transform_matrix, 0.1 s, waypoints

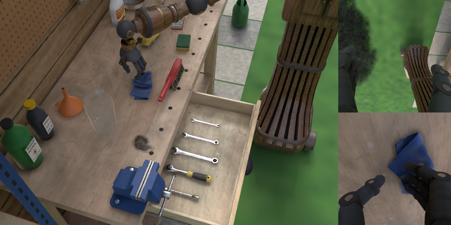R 503 -741 225, 1 1 -100, 8 100 1, 34, tips 0 -26 145, 23 25 147, 0 25 146, -23 24 147. L 436 370 454, 0 0 -100, 0 -100 0, 126, tips 0 76 145, 23 -74 147, 0 -74 147, -23 -74 147. Camera 1517 -176 1350, -58 -23 -78, -32 95 -5
right matrix: -0.996 0.085 0.006 0.503 0.085 0.996 0.008 -0.741 -0.005 0.008 -1.000 0.225; gripper: 0.034; thumb: 0.000 -0.026 0.145; index: 0.023 0.025 0.147; middle: 0.000 0.025 0.146; ring: -0.023 0.024 0.147
left matrix: 1.000 0.000 -0.001 0.436 0.000 -1.000 0.000 0.370 -0.001 0.000 -1.000 0.454; gripper: 0.126; thumb: 0.000 0.076 0.145; index: 0.023 -0.074 0.147; middle: 0.000 -0.074 0.147; ring: -0.023 -0.074 0.147

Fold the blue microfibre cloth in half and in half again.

right matrix: -0.998 -0.067 0.002 0.499 -0.067 0.998 0.010 -0.743 -0.003 0.009 -1.000 0.221; thumb: 0.000 -0.027 0.145; middle: 0.000 0.025 0.147
left matrix: 1.000 0.000 0.000 0.435 0.000 -1.000 0.000 0.370 0.000 0.000 -1.000 0.454
